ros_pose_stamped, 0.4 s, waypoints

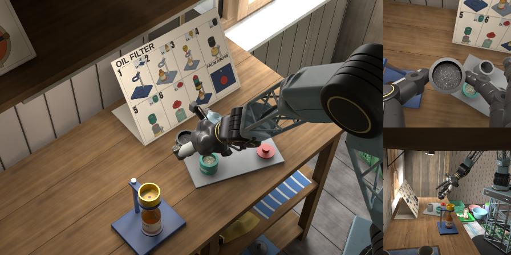R 649 -165 239, 62 -20 -75, -31 -95 0, 52, tips 0 -39 176, 30 99 175, 0 36 178, -30 99 175. Camera 249 719 1480, 26 -58 -77, -91 -42 1
pose: {position: {x: 0.6491, y: -0.1646, z: 0.2387}, orientation: {x: 0.925, y: -0.145, z: 0.346, w: 0.056}}
gripper: {position: 0.0519}
thumb: {thumb_x: 0.0000, thumb_y: -0.0389, thumb_z: 0.1757}
index: {index_x: 0.0303, index_y: 0.0992, index_z: 0.1750}
middle: {middle_x: 0.0000, middle_y: 0.0363, middle_z: 0.1779}
ring: {ring_x: -0.0303, ring_y: 0.0993, ring_z: 0.1749}

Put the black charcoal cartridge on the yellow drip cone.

pose: {position: {x: 0.6944, y: -0.0429, z: 0.2687}, orientation: {x: 0.933, y: -0.078, z: 0.349, w: 0.028}}
gripper: {position: 0.0374}
thumb: {thumb_x: 0.0000, thumb_y: -0.0278, thumb_z: 0.1736}
index: {index_x: 0.0303, index_y: 0.0991, index_z: 0.1751}
middle: {middle_x: 0.0000, middle_y: 0.0200, middle_z: 0.1745}
ring: {ring_x: -0.0303, ring_y: 0.0991, ring_z: 0.1750}
